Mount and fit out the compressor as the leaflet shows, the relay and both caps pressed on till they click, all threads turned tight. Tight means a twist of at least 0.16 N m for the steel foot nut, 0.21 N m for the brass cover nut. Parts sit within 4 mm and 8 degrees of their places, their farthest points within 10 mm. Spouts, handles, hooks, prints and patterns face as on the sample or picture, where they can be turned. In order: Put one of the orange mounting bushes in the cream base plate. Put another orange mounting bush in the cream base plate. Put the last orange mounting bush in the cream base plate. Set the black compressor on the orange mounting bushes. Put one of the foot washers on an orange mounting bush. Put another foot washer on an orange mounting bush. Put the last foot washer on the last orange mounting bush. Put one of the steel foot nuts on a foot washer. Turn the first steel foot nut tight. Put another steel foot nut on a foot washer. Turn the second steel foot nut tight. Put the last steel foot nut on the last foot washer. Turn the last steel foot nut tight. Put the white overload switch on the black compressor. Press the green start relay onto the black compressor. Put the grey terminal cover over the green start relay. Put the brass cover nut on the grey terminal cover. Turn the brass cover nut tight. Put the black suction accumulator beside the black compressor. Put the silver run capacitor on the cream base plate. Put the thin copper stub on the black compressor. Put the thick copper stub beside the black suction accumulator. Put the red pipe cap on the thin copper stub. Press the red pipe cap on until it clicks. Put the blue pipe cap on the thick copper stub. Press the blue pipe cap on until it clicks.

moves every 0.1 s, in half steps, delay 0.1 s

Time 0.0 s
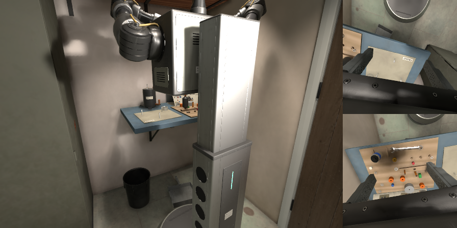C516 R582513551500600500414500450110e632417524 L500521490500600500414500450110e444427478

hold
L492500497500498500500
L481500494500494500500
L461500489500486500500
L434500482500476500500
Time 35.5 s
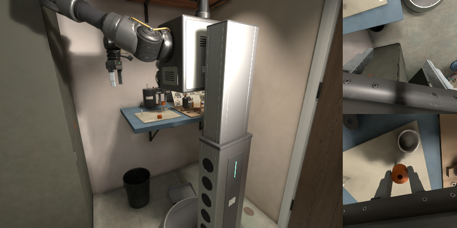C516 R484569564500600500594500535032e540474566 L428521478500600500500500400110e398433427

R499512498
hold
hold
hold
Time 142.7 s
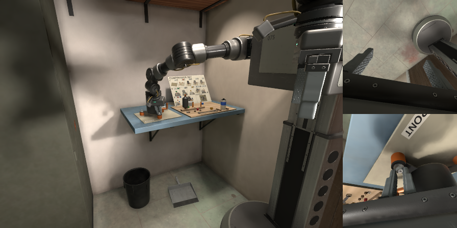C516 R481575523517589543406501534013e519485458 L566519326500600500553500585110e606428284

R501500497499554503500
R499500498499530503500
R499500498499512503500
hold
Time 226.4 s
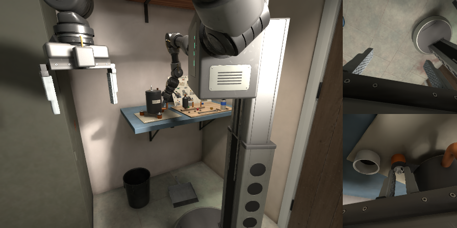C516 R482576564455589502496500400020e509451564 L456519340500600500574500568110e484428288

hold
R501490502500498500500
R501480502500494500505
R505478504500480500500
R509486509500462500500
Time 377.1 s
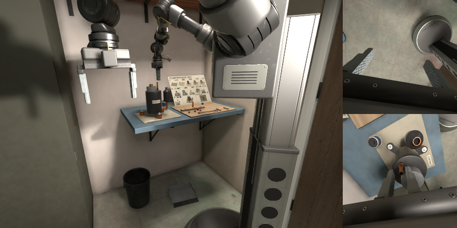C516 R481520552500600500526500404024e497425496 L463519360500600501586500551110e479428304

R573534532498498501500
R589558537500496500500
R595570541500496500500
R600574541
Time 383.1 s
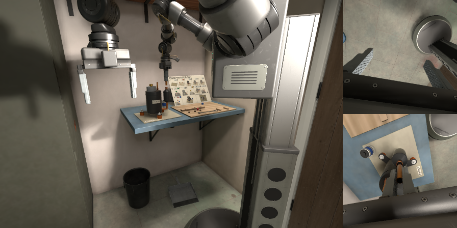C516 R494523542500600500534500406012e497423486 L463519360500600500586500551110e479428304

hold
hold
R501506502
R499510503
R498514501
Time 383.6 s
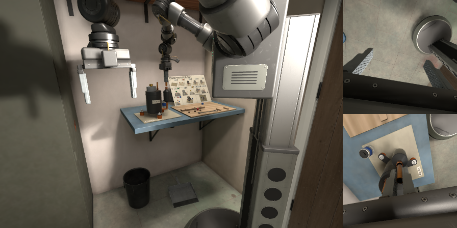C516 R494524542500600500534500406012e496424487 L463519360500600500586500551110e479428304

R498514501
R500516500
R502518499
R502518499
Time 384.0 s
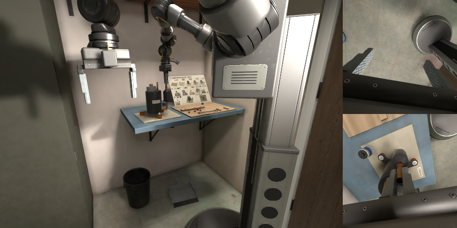C516 R494527542500600500534500406012e495426488 L463519360500600500586500551110e479428304

R500516500
hold
hold
hold
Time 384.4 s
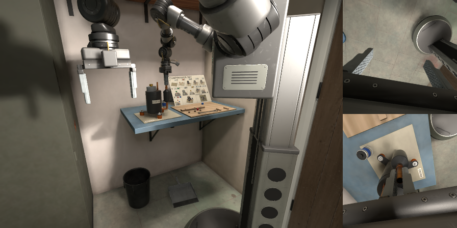C516 R494529542500600500534500406012e494428488 L463519360500600501586500551110e479428304

R501506502500500500510
R501506502500500500508
hold
hold
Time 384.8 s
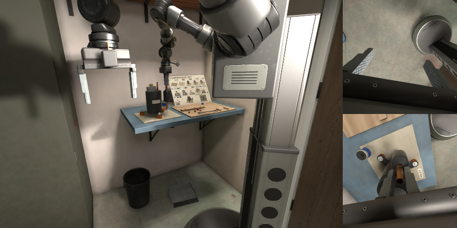C516 R494530542500600500534500406020e494428488 L463519360500600501586500551110e479428304

hold
hold
hold
R498486501
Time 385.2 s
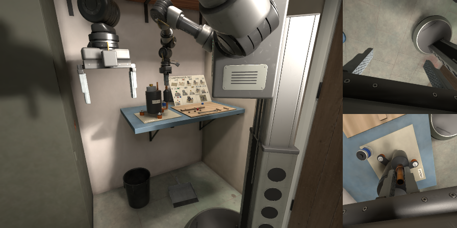C516 R494530542500600500534500406020e494428488 L463519360500600500586500551110e479428304

R500472500
R503450501500496500500
R511440503500492500508
R522450507500486500500
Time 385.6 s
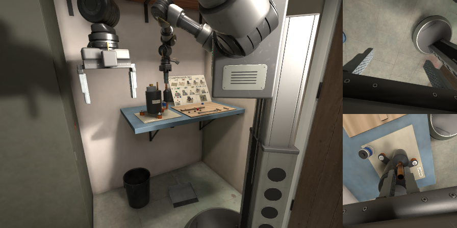C516 R494525542500600500535500406020e496425487 L462519360500600500586500551110e479428304

R534476514500480500500
R549516520499470498500e504500529
R561548527499460498500e493520548
R575574531500450500500
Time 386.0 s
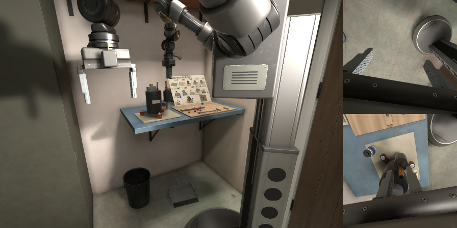C516 R501519545500600500548500412028e498421489 L463519360500600501586500551110e479428304

R585586535500446500500
R588592536500444500500
R588592536500442500500
R588592536500442500500
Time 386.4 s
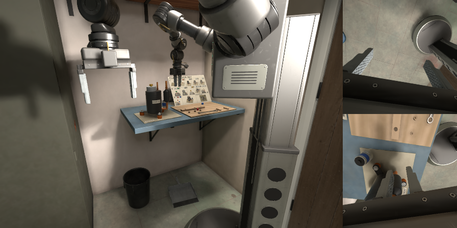C516 R517536551500600499576500435028e496431505 L463519360500600501586500551110e479428304

R587592534502442499500
R587592534502442499500e527582605
R586590532500444500500
R584586533500446500500
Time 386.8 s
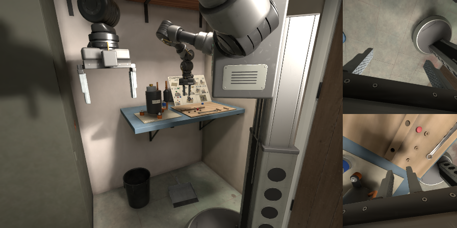C516 R535555558500600500596500471028e498448526 L463519360500600501586500551110e479428304

R579582531501448502500
R566570527501456502500
R553554520502466499500
R536536513502476499500
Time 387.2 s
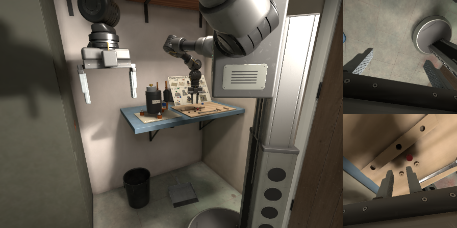C516 R549570564500600499600500502028e507464544 L463519360500600501586500551110e479428304

R522520507500486500500
R508510503500494500500
hold
R500500500
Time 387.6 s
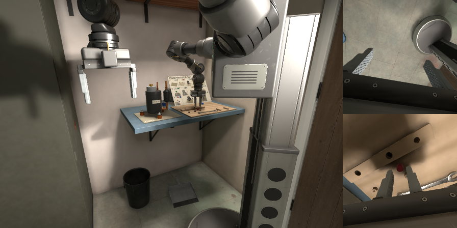C516 R556577567500600500598500517028e511471548 L463519360500600501586500551110e479428304

hold
hold
R500506500
R500512500
R500522500
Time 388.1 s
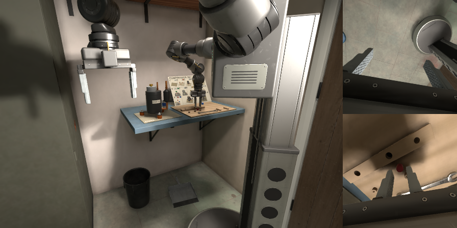C516 R556577567500600500598500518028e511471548 L463519360500600500586500551110e479428304

R500526500
R500522500
R500514500
hold
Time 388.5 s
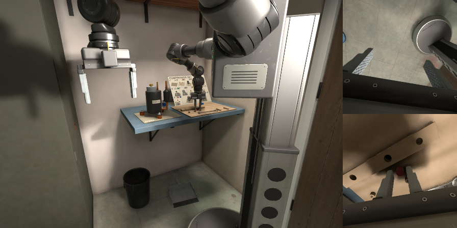C516 R556582567500600500598500517028e511475549 L463519360500600500586500551110e479428304

R502502499
hold
R500500500500500500494
hold
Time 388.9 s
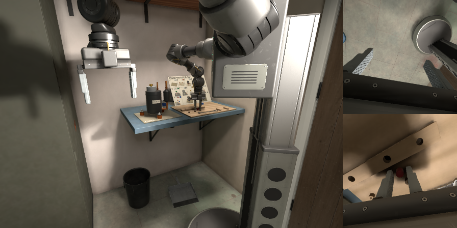C516 R556583567500600500598500517028e511476549 L463519360500600500586500551110e479428304

R500500500500500500494
hold
R500500500500500500494
hold
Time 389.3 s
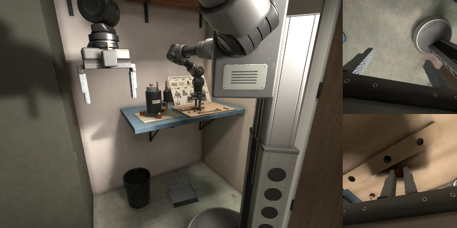C516 R556583567500600500598500517016e511476549 L463519360500600500586500551110e479428304

hold
hold
R500500500500500500495
R500500500500500500504
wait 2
R500488500
R495474498
R479458495
R462446492
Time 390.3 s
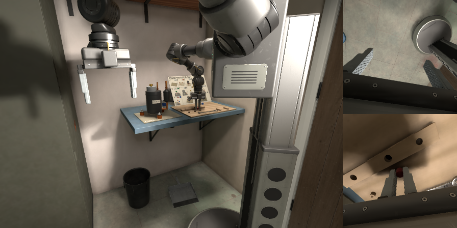C516 R556581567500600500598500517015e511474548 L463519360500600500586500551110e479428304

R439436486
R419430483
R409426480e453422421
R404424480
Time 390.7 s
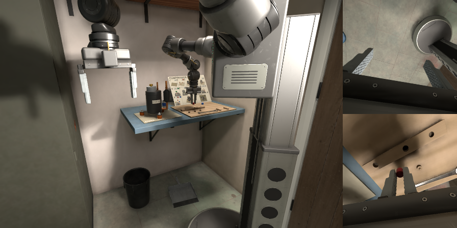C516 R544568565500600500598500517015e503462538 L463519360500600500586500551110e479428304

R404424480
R404424480
R404422480
R404424480
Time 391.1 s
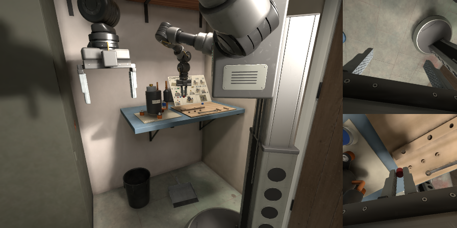C516 R525553560500600500598500517015e495447520 L463519360500600500586500551110e479428304

R405422481
R405424481
R405424481e508448442
R405424481
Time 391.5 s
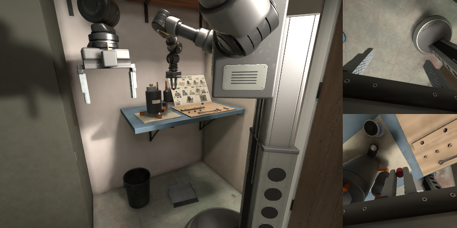C516 R505537556501600500598499517015e493436504 L463519360500600500586500551110e479428304

R409428481
R419436483
R432448486
R447462489
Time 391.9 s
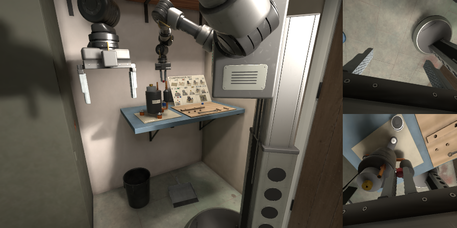C516 R487522552501600500598499517015e495427495 L463519360500600500586500551110e479428304

R462486492
R473506496
R486518498
R494520501
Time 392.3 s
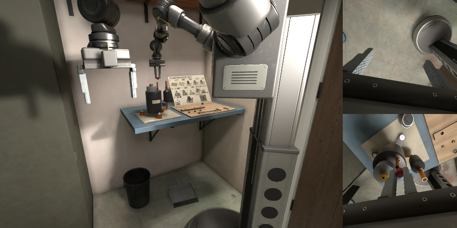C516 R478518550501600500598500518015e496426494 L463519360500600500586500551110e479428304

R500514500501500502500
hold
R502500499
hold
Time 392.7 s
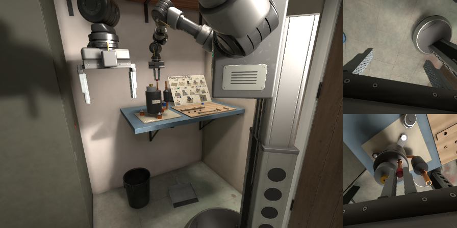C516 R477521551500600500598500517015e495428494 L463519360500600500586500551110e479428304

hold
R500504500
R498510501
R500514500
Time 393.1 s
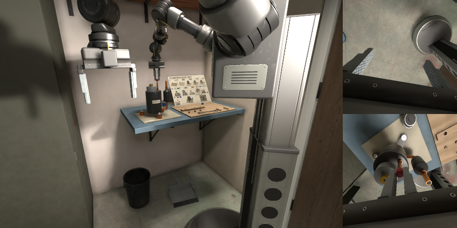C516 R477521551500600500598500517015e495428494 L463519360500600500586500551110e479428304

R500514500
R502514499
R500514500
hold
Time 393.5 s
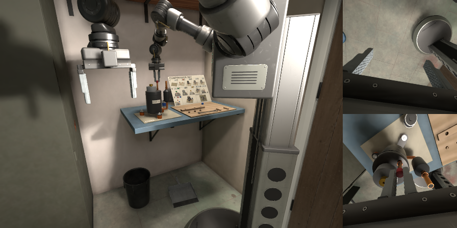C516 R477524551500600500598500518015e494430494 L463519360500600500586500551110e479428304

hold
hold
R500502500500500500510
R500502500499500498506
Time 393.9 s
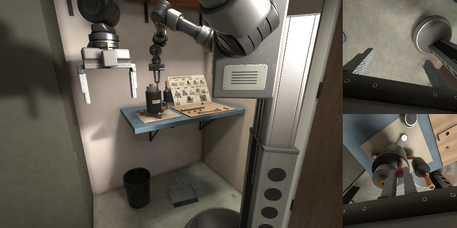C516 R477525550500600500598500518015e493430495 L463519360500600501586500551110e479428304

hold
hold
hold
R502490499
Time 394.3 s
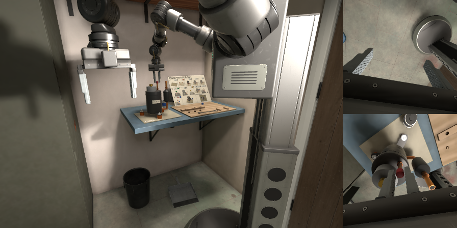C516 R477525551501600500598500518021e493430495 L463519360500600500586500551110e479428304

R502482499
R500480500
R500484500
hold
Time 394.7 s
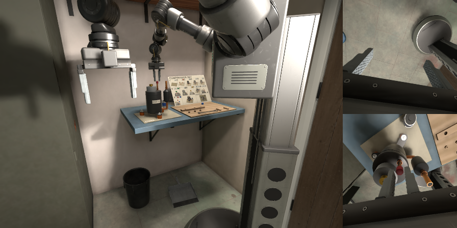C516 R477522550500600500598500518021e494429494 L463519360500600500586500551110e479428304

hold
hold
R501500502500500500494
hold
R500500500500500500494
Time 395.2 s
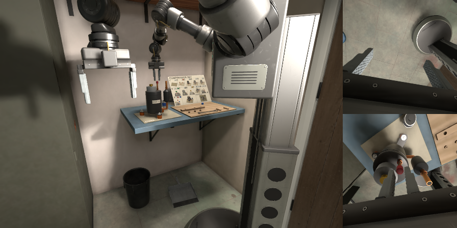C516 R477522551500600500598500518019e495428494 L463519360500600500586500551110e479428304

R500500500500500500495
R500500500500500500496
R500498500501500502497
R500498500501500502497
